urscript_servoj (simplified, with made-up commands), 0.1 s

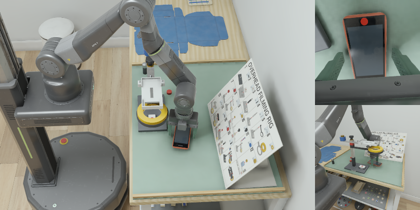R joints 14 58 86 -1 37 89, 544 -185 34, -1 0 -100, 98 -20 0, 87. Torso joints 483. Base. Camera 411 -1125 1285, 2 66 -75, 100 -4 -1
servoj([0.2363, 1.0060, 1.4924, -0.0095, 0.6457, 1.5481])
rq_move(53)
set_torso([0.483])
set_base([0.000, 0.000, 0.0000])

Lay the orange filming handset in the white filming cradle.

servoj([0.2357, 1.0079, 1.4908, -0.0088, 0.6464, 1.5481])
rq_move(111)
set_base([0.000, 0.000, -0.0001])
